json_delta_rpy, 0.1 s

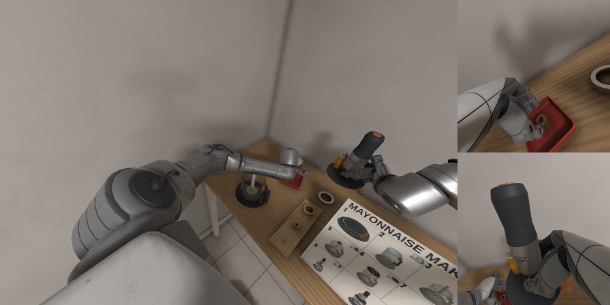R 701 52 296, 27 67 -69, 93 -36 2, 37, tips 14 23 134, 26 75 135, 7 77 136, -11 47 60. L 781 252 54, 7 0 -100, -100 -7 -7, 36, tips 14 -25 134, 26 -77 136, 7 -76 135, -11 -44 71. Base. Camera 116 63 725, 51 56 -65, 73 -68 0

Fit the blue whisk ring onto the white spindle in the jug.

{"right": {"grip": 0.22}, "left": {"position": {"x": 6.3, "y": 13.3, "z": 5.9}, "rotation": {"roll": 0.0, "pitch": 0.0, "yaw": 1.3}}}
